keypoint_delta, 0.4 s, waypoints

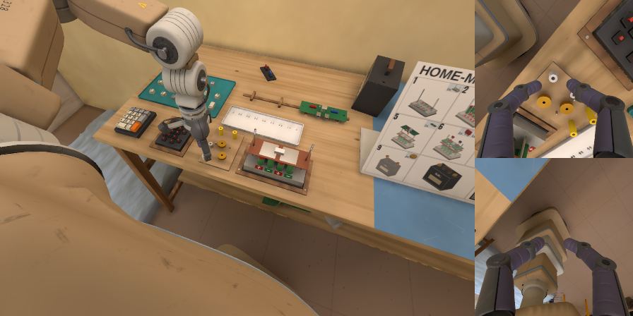R 379 301 4, 0 100 0, 42 0 -91, 25, tips 0 -21 146, 0 21 147. L -100 472 350, 0 100 0, -42 0 91, 33, tips 0 25 146, 0 -25 146. Base. Head 35 56. Camera 523, 0 83 56, 100 0 0

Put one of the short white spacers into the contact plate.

R500500500502500496498500504t500500500i500500500 L499518499507501484493501515t500491500i500509500
